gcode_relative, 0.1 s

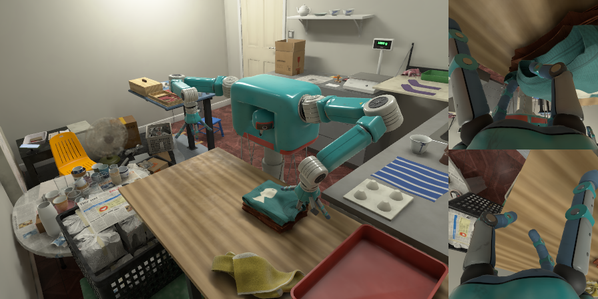R 334 -241 146, 0 -1 -100, 26 97 -1, 30, tips 0 -22 124, 90 0 114, 0 21 123, -96 0 109. L 309 438 75, -26 -30 -92, 95 10 -30, 30, tips 0 21 123, 94 0 110, 0 -21 123, -93 0 112. Base. Camera 1027 943 760, -53 -71 -46, -78 62 -7

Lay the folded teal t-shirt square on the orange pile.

T2 G91 G1 X0.1 Y0.6 Z-2.2 A-0.2 B-0.2 C0.0 S29.7
